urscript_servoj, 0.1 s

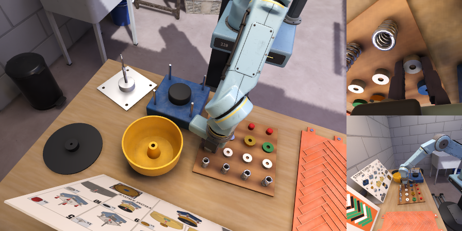R joints -9 57 -9 76 -4 56 -6, 685 46 22, 1 0 -100, -20 -98 0, 24. Torso joints 541. Base. Camera 1013 39 605, -54 -20 -82, -38 93 3
servoj([-0.1600, 0.9928, -0.1596, 1.3200, -0.0783, 0.9779, -0.1034])
rq_move(171)
set_torso([0.541])
set_base([0.000, 0.000, 0.0000])

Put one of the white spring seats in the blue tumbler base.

servoj([-0.1609, 0.9837, -0.1609, 1.3207, -0.0823, 0.9877, -0.1055])
rq_move(255)
